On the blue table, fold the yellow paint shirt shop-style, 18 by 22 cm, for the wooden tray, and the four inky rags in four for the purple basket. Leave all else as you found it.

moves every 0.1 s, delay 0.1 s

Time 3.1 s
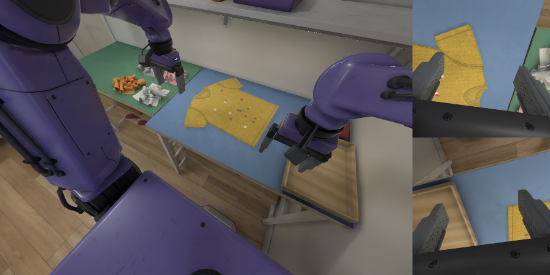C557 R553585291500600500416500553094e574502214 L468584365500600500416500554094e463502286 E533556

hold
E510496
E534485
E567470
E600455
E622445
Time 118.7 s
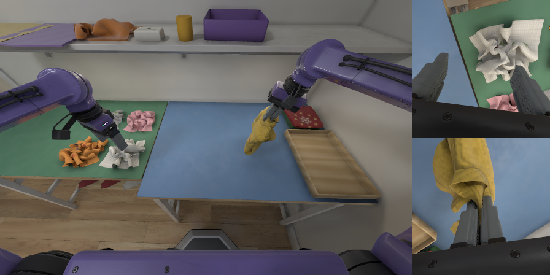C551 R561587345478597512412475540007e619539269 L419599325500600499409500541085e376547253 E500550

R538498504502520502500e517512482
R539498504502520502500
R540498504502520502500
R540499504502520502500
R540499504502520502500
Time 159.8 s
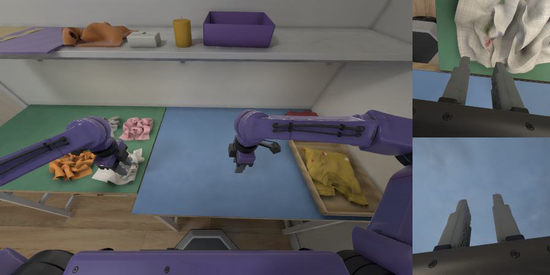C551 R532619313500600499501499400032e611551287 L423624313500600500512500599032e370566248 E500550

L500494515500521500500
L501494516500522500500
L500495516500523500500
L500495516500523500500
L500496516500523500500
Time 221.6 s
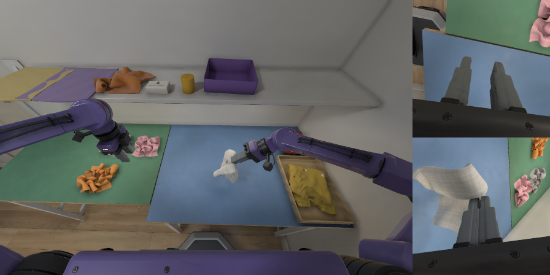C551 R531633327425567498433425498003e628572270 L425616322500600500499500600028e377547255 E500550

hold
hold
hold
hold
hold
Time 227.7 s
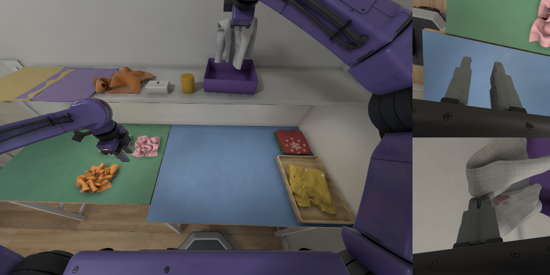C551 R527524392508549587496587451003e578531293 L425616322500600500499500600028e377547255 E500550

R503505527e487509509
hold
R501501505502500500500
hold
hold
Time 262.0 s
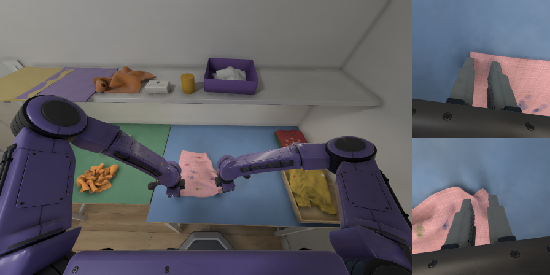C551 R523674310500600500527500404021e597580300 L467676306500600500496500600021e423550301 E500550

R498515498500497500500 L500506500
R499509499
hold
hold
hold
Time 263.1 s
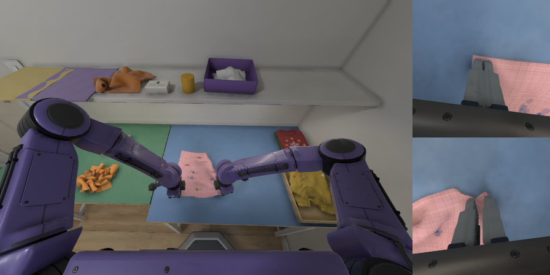C550 R523678310500600501530501405002e596583301 L467678307500600500496500600001e422552302 E500550

R500505499500500500495 L500503500
hold
hold
R501504499
L500502500
hold
R500503499
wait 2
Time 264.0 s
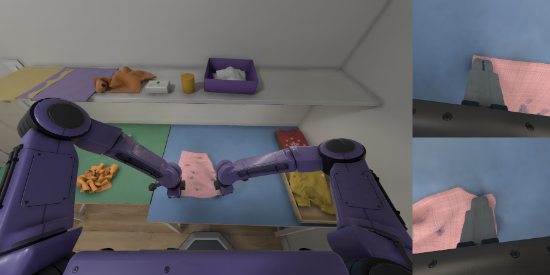C550 R523678310500600501530501405000e596583301 L467678307500600500496500600001e423552302 E500550

R500504500
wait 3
R501504499499500501500
hold
L500503500
R500504499499500500500
hold
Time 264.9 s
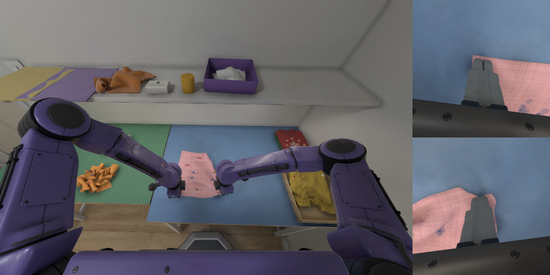C550 R523678310500600501530501405000e596583301 L467678307500600500496500600001e423552302 E500550

L500502500
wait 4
L500503500
hold
hold
L500502500
hold
hold
hold
L500503500
hold
hold
L500502500
hold
hold
hold
L500503500
hold
hold
hold
L500502500
hold
hold
hold
L500503500
hold
hold
L500502500
hold
hold
R500500499499502500531 L499499501499500500530
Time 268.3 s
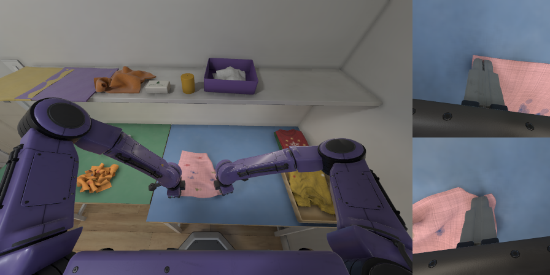C550 R523678310500600501530501405000e596583301 L467678307500600500496500600003e423552302 E500550

R500497499498504500500 L499496502
R499495500 L499494505
R499494502499503501500 L499494506
R499497502 L500496507
R499501501 L500500506
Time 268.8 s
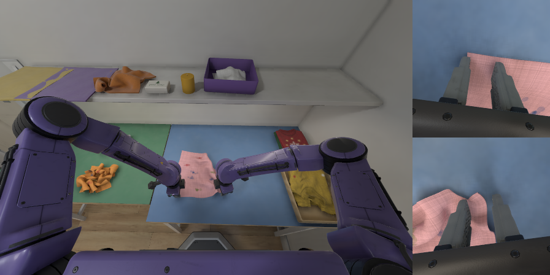C551 R522676310500600499526499404031e596581301 L467676308500600499496501600031e422551301 E500550

R499506501 L500505505
R499508500 L500508503
R500507500 L500507501
R500504500
hold
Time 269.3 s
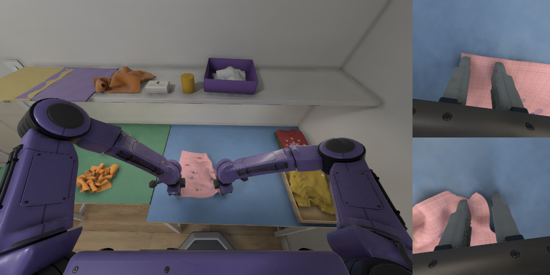C550 R522678311499600500526500403031e595582301 L467678309500600500496500600031e422552302 E500550

hold
hold
R500503500499500500469 L500502500500500500490
L500502500500500500490
L500502500500500500490
L500502500500500500490
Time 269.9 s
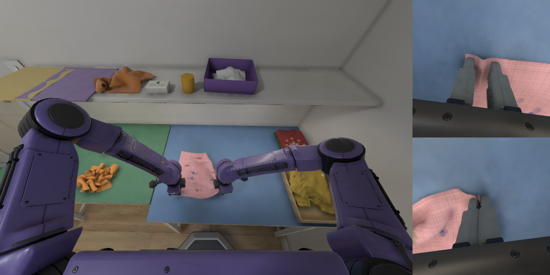C550 R522678311499600500526500403002e595582301 L467678309500600500496500600013e423552302 E500550

L500503500500500500494
R500504500 L500502501500500500495
hold
L500503501
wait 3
L499502501
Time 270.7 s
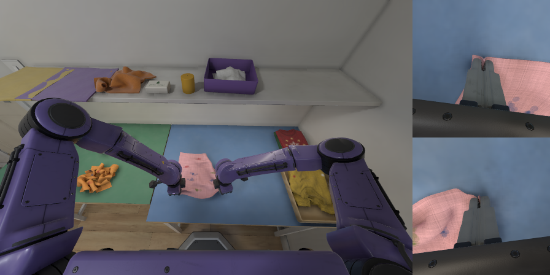C550 R522678311500600500526500403002e595582302 L467678309500600500496500600003e423552302 E500550

hold
hold
hold
L500503501
hold
hold
hold
L500502501
hold
hold
hold
L500503501
hold
hold
L499502501
hold
hold
L500503501
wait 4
L500502501
hold
hold
hold
L500503501
hold
hold
L500502501
hold
hold
hold
L500503501
hold
hold
L500502501
hold
hold
hold
L500503501
hold
hold
hold
R502494501501501500500 L500493502501500500500
R503483503503503500500 L501482504503501500500
R504468506505505500500 L502466507505501500500
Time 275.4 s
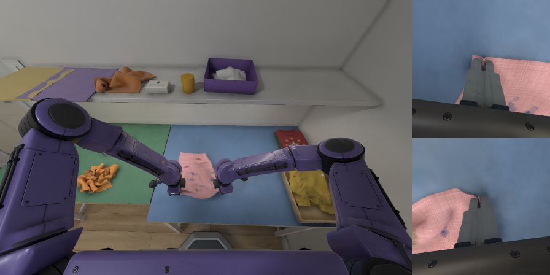C551 R522676311499600501525501403002e596581301 L467676309500600501496499600003e423550301 E500550

R505455507507506500500e512472495 L503454508506502500500e491464482
R506448508508507500500e515469493 L503447510508502500500e488462478
R507446511508507500500e514470491 L503446513508502500500
R508446514508507500500e516469489 L503446516509501500500
R509447516508507500500e515469488 L503447519509502500500
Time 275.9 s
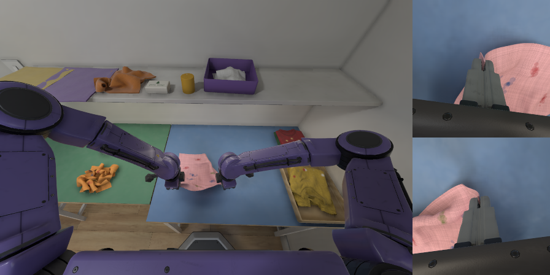C551 R525657315499599511516511402002e602569298 L468656314500599511498489599003e418536293 E500550

R509447517509507500500e515470487 L503447521509502500500
R510447518509507500500e514471486 L504447522509502500500
R509447520510507501500e513473485 L503447524509501500500
R509448522510506501500e511475485 L504448525509501500500
R509448523510506501500e510477485 L504448526510501500500
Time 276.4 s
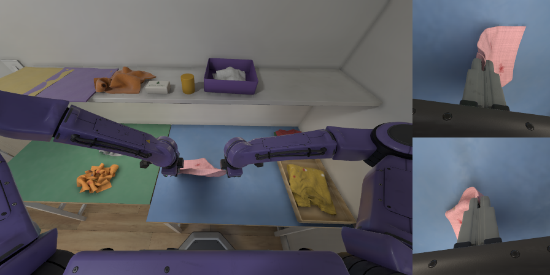C551 R529635322500597524507524403002e607558292 L470635323501597524500476597003e413526282 E500550

R509448524510505500500e508479486 L505448527511501500500
R509449526511505500500 L505449529511501500500
R509451529512505500500 L505451531511501500500
R511458536513505501500 L507458537512501500500
R512466542513504501500 L508466543513501500500
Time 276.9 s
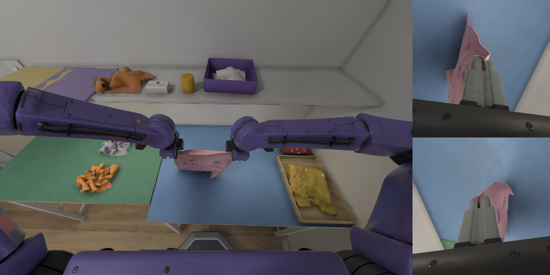C551 R532617332501593537500537407002e610550287 L471617334501593537502463593003e412520274 E500550

R512478540511503501500e504501497 L509478541511501500500
R510488534508501500500e503505500 L508487535508500500500e509501509
R507495521 L505494522505500500500
hold
hold
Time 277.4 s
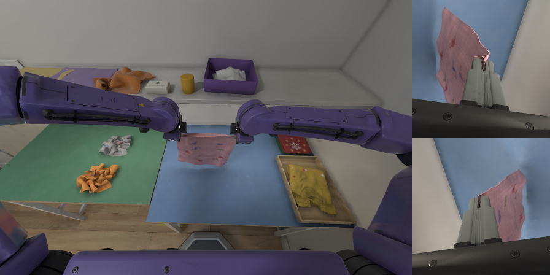C551 R535610345501588547498547412002e611551286 L474609347502588548502452588003e415520276 E500550

R500500500501500500500
R500500500
hold
hold
hold
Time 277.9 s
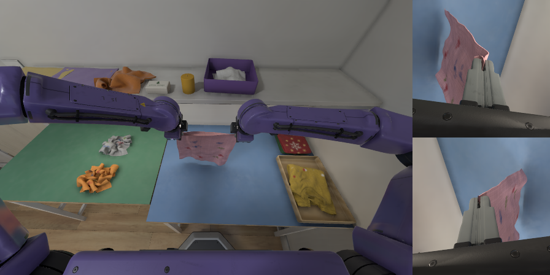C551 R535610345501588548498548412002e611551286 L474609347502588548502452588003e415520277 E500550

hold
hold
hold
hold
hold
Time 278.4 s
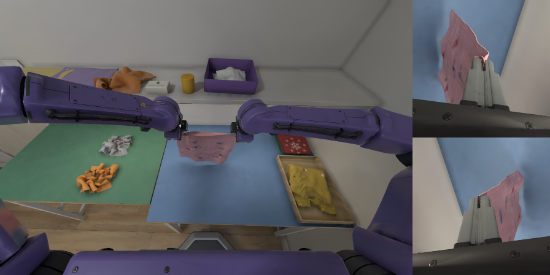C551 R535610345501588548498548412002e611551286 L474609347502588548502452588003e415520277 E500550

hold
hold
hold
hold
hold
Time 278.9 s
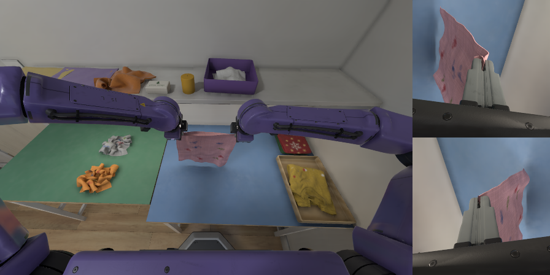C551 R535610345501588548498548412002e611551286 L474609347502588548502452588003e415520277 E500550

hold
hold
hold
hold
hold
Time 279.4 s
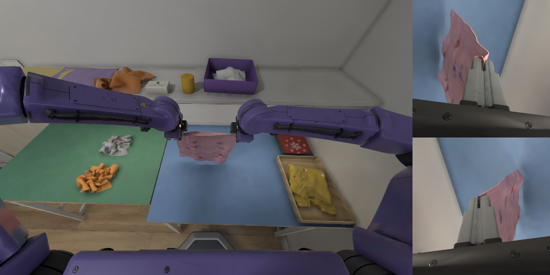C551 R535610345501588548498548412002e611551286 L474609347502588548502452588003e415520277 E500550

hold
hold
hold
hold
hold
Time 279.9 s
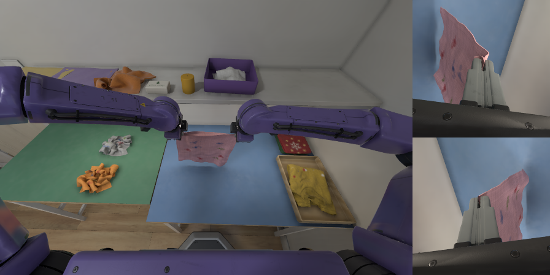C551 R535610345501588548498548412002e611551286 L474609347502588548502452588003e415520277 E500550

hold
hold
hold
hold
hold
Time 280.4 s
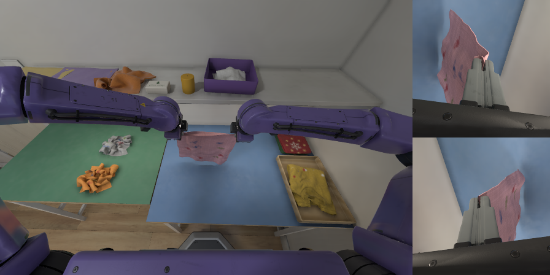C551 R535610345501588548498548412002e611551286 L474609347502588548502452588003e415520277 E500550

hold
hold
hold
hold
hold
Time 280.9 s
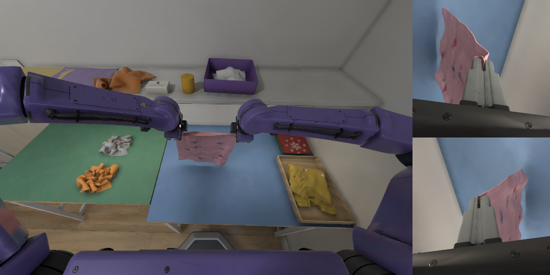C551 R535610345501588548498548412002e611551286 L474609347502588548502452588003e415520277 E500550

hold
hold
hold
hold
hold
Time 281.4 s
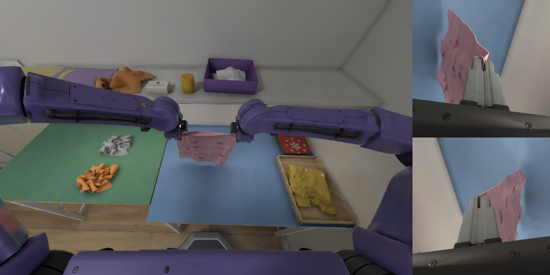C551 R535610345501588548498548412002e611551286 L474609347502588548502452588003e415520277 E500550

hold
hold
hold
hold
hold
